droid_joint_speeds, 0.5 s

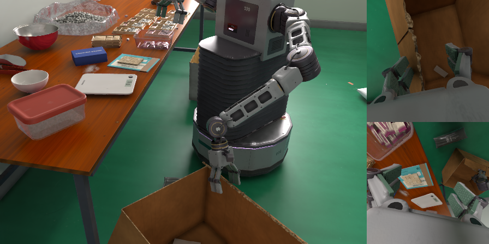R joints 128 35 -97 107 -73 90 -108, 505 -60 917, 30 0 -95, 0 100 0, 112. L joints 82 47 -115 71 67 -66 -54, 654 486 438, 11 42 -90, 99 -3 11, 85. Torso joints 26. Camera 1419 1136 1359, -54 -64 -54, -77 64 1

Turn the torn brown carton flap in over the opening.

[0.00, 0.00, 0.00, 0.00, 0.00, 0.00, 0.00, 0.00, -0.11, 0.00, -0.07, 0.01, -0.37, 0.39, 0.47, 0.25, 0.001]
